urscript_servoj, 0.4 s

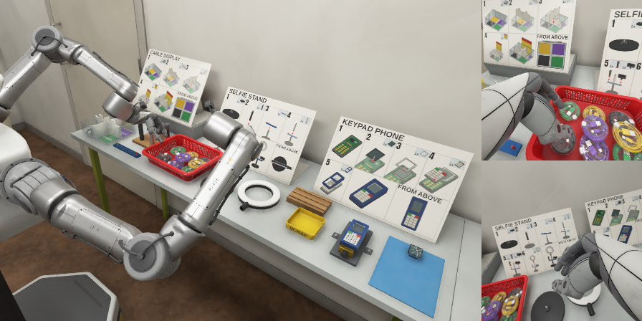R joints 11 81 33 86 -84 81 -140, 533 -533 238, 31 64 -71, 90 -44 0, 16, tips 16 35 134, 26 67 135, 7 67 135, -11 43 71. L joints 129 27 -102 97 -101 64 -33, 583 -145 107, 27 -45 -85, -85 -53 1, 21, tips 14 -25 134, 17 -77 136, 7 -47 80, -11 -43 71. Torso joints 535. Base. Camera -169 -1055 705, 70 48 -52, 59 -80 5
servoj([0.1996, 1.4188, 0.5837, 1.4979, -1.4663, 1.4072, -2.4436]) # right
rq_move(216) # right
set_thumb([0.016, 0.035, 0.134]) # right
set_index([0.026, 0.067, 0.135]) # right
set_middle([0.007, 0.067, 0.135]) # right
set_ring([-0.011, 0.043, 0.071]) # right
servoj([2.2495, 0.4670, -1.7776, 1.6893, -1.7703, 1.1136, -0.5820]) # left
rq_move(202) # left
set_thumb([0.014, -0.025, 0.134]) # left
set_index([0.017, -0.077, 0.136]) # left
set_middle([0.007, -0.047, 0.080]) # left
set_ring([-0.011, -0.043, 0.071]) # left
set_torso([0.535])
set_base([0.000, 0.000, 0.0000])

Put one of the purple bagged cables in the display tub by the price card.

servoj([0.1981, 1.4180, 0.5862, 1.5004, -1.4664, 1.4075, -2.4424]) # right
rq_move(217) # right
set_index([0.026, 0.066, 0.135]) # right
servoj([2.2148, 0.3891, -1.7808, 1.6142, -1.8531, 1.0606, -0.5396]) # left
rq_move(203) # left
set_index([0.016, -0.078, 0.135]) # left
set_ring([-0.011, -0.043, 0.072]) # left
set_base([0.000, 0.000, 0.0001])
